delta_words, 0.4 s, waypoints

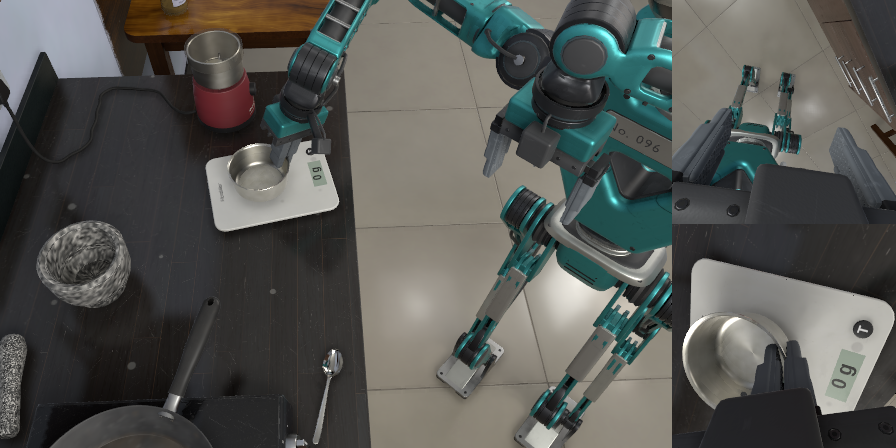R -103 781 720, -31 95 3, 77 23 59, 7. L 223 537 446, 0 100 0, -73 0 68, 94. Camera 842, -1 81 59, 100 1 0

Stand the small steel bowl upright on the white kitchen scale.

R down 6 tipaway 0 close 7 L right 0
